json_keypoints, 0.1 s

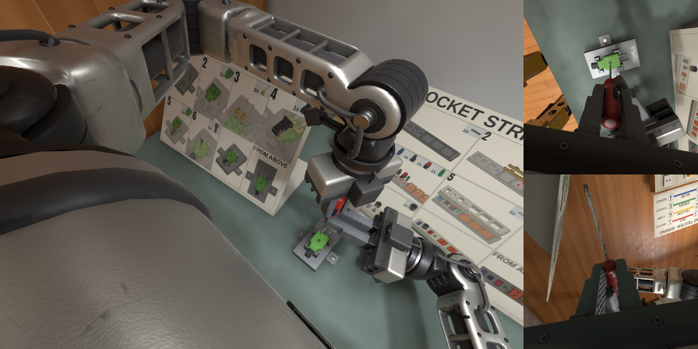R 324 109 942, -33 93 16, -94 -33 -2, 14. L 321 116 974, 1 0 -100, 90 -43 1, 17. Base. Head 46 53. Camera 92 53 1330, 42 43 -80, 72 -70 0
{"right": {"points": [362.7, -3.0, 923.8, 339.7, 114.5, 942.7, 307.5, 103.4, 942.2]}, "left": {"points": [320.1, 115.9, 1093.7, 337.9, 107.6, 973.9, 304.4, 123.7, 973.6]}, "base": [0.0, 0.0, 0.000], "head": [0.798, 0.920]}

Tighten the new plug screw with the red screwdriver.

{"right": {"points": [363.1, -3.6, 923.4, 346.0, 115.9, 942.5, 302.5, 100.8, 942.3]}, "left": {"points": [319.8, 116.1, 1093.7, 330.0, 111.4, 973.9, 312.0, 120.2, 973.6]}}
